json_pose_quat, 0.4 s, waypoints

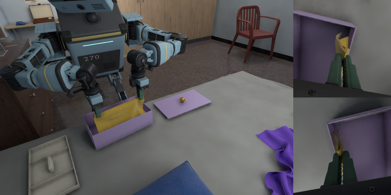R 540 -103 742, -1 -1 -100, -99 -17 1, 5. L 503 121 748, -1 0 -100, 99 17 -1, 5. Base. Camera 1203 -101 1220, -79 29 -55, 38 92 -6
{"right": {"position": [0.540, -0.103, 0.742], "rotation": [0.008, 0.765, -0.644, -0.002], "gripper": 0.005}, "left": {"position": [0.503, 0.121, 0.748], "rotation": [0.003, -0.646, -0.764, 0.006], "gripper": 0.005}, "base": [0.000, 0.000, 0.000]}

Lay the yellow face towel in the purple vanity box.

{"right": {"position": [0.518, -0.106, 0.680], "rotation": [0.006, 0.765, -0.645, 0.000], "gripper": 0.000}, "left": {"position": [0.482, 0.118, 0.685], "rotation": [0.001, -0.646, -0.763, 0.004], "gripper": 0.000}}
